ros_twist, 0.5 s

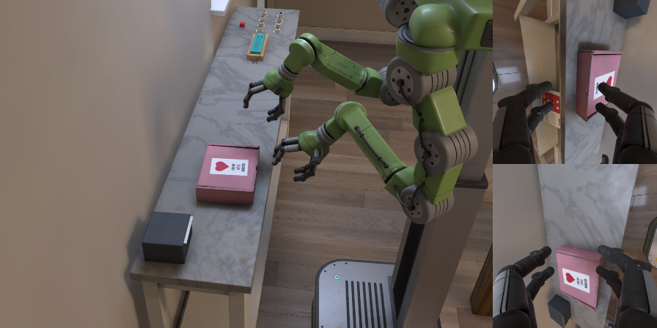R 465 -157 170, 52 -1 -85, -85 1 -52, 70, tips 19 -43 147, 18 43 147, -18 43 147, -18 -43 147. L 365 38 102, 65 -1 -76, 76 -1 65, 69, tips 18 43 146, 18 -42 146, -18 -43 147, -18 43 147. Base. Camera 353 1304 1154, 8 -77 -64, -99 -10 0

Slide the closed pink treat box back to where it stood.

right_twist: {linear: {x: 0.000, y: 0.000, z: 0.000}, angular: {x: 0.00, y: 0.00, z: 0.00}}
right_gripper: {position: 0.070}
right_thumb: {thumb_x: 0.000, thumb_y: 0.000, thumb_z: 0.000}
right_index: {index_x: 0.000, index_y: 0.000, index_z: 0.000}
right_middle: {middle_x: 0.000, middle_y: 0.000, middle_z: 0.000}
right_ring: {ring_x: 0.000, ring_y: 0.000, ring_z: 0.000}
left_twist: {linear: {x: -0.001, y: 0.002, z: 0.002}, angular: {x: 0.00, y: 0.00, z: 0.00}}
left_gripper: {position: 0.070}
left_thumb: {thumb_x: 0.000, thumb_y: 0.000, thumb_z: 0.000}
left_index: {index_x: 0.000, index_y: 0.000, index_z: 0.000}
left_middle: {middle_x: 0.000, middle_y: 0.000, middle_z: 0.000}
left_ring: {ring_x: 0.000, ring_y: 0.000, ring_z: 0.000}
cmd_vel: {linear: {x: 0.000, y: 0.000}, angular: {z: 0.000}}
